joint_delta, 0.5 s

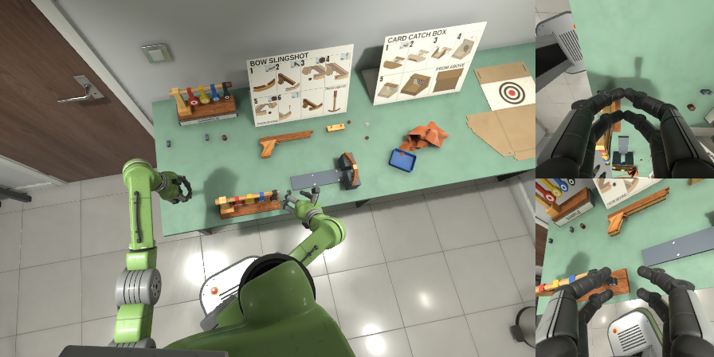R joints 77 -53 56 105 80 -117 93, 293 -403 1012, 66 0 -75, -41 -84 -36, 36, tips 18 -26 147, 18 26 147, -18 26 147, -18 -26 146. L joints -24 1 65 39 63 -130 -122, 497 -57 1013, -8 -25 -97, 95 -30 -1, 0, tips 19 6 146, 18 -7 146, -18 -8 145, -18 5 146. Torso joints 825. Base. Camera 133 -204 2052, 25 -13 -96, -46 -89 0

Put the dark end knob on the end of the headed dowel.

R249770630111479374820500t500501500i500500500m500500500r500500500 L500498500503497502499500t500498499i500504498m500503499r500496499 B500500500
